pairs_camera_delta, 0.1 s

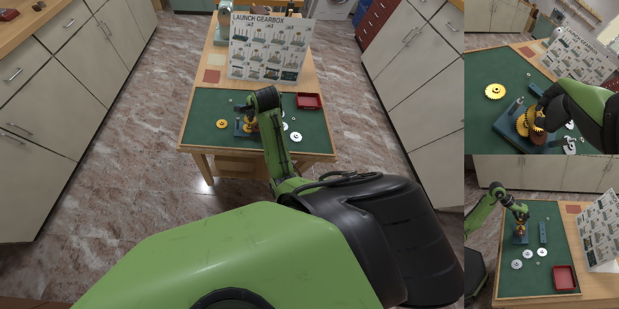R 79 -163 669, 0 45 89, -3 -89 45, 11, tips 15 34 124, 24 59 125, 6 60 125, -10 42 56. Base. Camera 639, 0 -45 -89

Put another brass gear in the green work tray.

position x=+0 y=-5 z=-11 rotation rx=+0.0 ry=+0.1 rz=+0.3 grip=-11 thumb thumb_x=+2 thumb_y=+13 thumb_z=-4 index index_x=-2 index_y=-8 index_z=-3 middle middle_x=+0 middle_y=-6 middle_z=-3 ring ring_x=+0 ring_y=-1 ring_z=+1 | base forward=+0 left=+0 turn_left=+0.0
